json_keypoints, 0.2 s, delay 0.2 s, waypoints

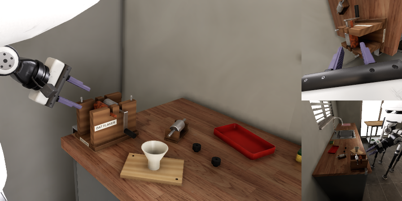R 738 134 967, 69 -44 -57, -53 22 -82, 42. Base. Camera 102 -248 1261, 89 26 -38, 30 -95 5
{"arm": {"points": [654.7, 187.4, 1035.3, 754.4, 127.5, 992.4, 721.5, 141.1, 941.7]}, "base": [0.0, 0.0, 0.000]}

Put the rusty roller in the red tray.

{"arm": {"points": [667.1, 190.9, 1043.7, 766.8, 131.8, 999.8, 736.2, 150.3, 949.2]}, "base": [0.0, -0.3, 0.001]}
